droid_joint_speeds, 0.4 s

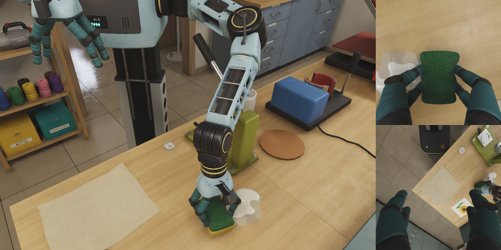R joints 120 -1 -97 60 120 -98 -28, 472 51 388, 0 0 -100, 0 100 0, 112, tips 19 -66 131, 19 66 131, -19 66 131, -19 -66 131. L joints 85 49 -117 71 -92 53 -36, 563 379 21, 16 8 -98, 47 -88 0, 47, tips 19 32 132, 19 -31 132, -19 -32 131, -19 33 131. Torso joints 789. Camera 971 367 620, -78 -11 -62, -13 99 -1

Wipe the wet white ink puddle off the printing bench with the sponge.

[0.00, 0.00, 0.00, 0.00, 0.00, 0.00, 0.00, 0.00, 0.000, 0.000, 0.000, 0.000, 0.000, 0.000, 0.000, 0.000, 0.000, 0.000, 0.000, 0.000, 0.01, 0.08, 0.00, 0.05, -0.01, -0.01, -0.04, 0.71, 0.000, 0.000, 0.000, 0.000, 0.000, 0.000, 0.000, 0.000, 0.000, 0.000, 0.000, 0.000, 0.000]
